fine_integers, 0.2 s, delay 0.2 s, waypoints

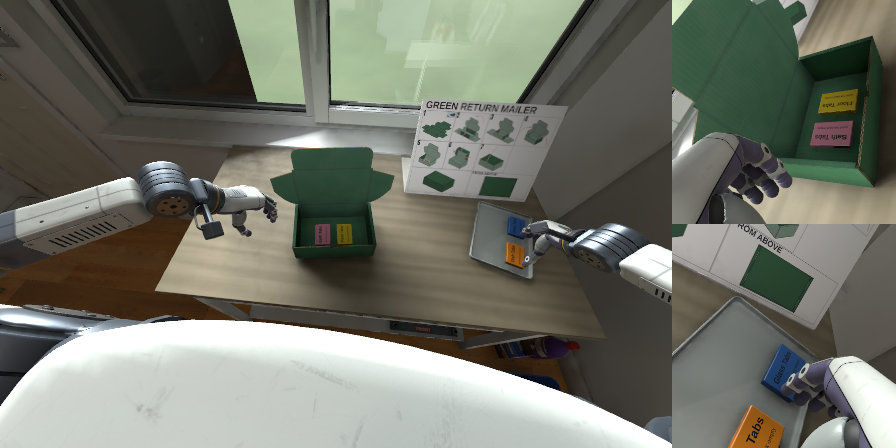R 501 -469 801, 0 1 -100, 96 -27 0, 87, tips 15 -4 124, 21 98 125, 4 98 125, -12 98 121, -27 95 107. L 393 255 894, 0 0 -100, -79 62 0, 52, tips 15 -13 124, 21 -80 125, 4 -80 126, -12 -81 121, -27 -83 109. Base. Head 10 57. Camera 120 12 1375, 54 9 -84, 17 -99 0
50130,-46950,80095,-24960,-18947,-56,8716,1473,-402,12442,2144,9837,12533,417,9792,12546,-1224,9828,12141,-2668,9496,10689,39267,25469,89417,13711,-28240,-17,5195,1520,-1307,12386,2115,-7997,12524,400,-8007,12567,-1234,-8091,12144,-2737,-8282,10935,0,0,0,1720,9946

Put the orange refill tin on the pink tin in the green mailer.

50168,-46957,78613,-24981,-18943,-55,8738,1462,-386,12444,2140,9833,12535,414,9773,12547,-1269,9879,12138,-2747,9825,10499,39230,25462,89399,13542,-28299,78,5150,1534,-1281,12387,2111,-8004,12521,400,-8000,12571,-1238,-8119,12142,-2733,-8272,10935,4,-28,-8,1742,9929
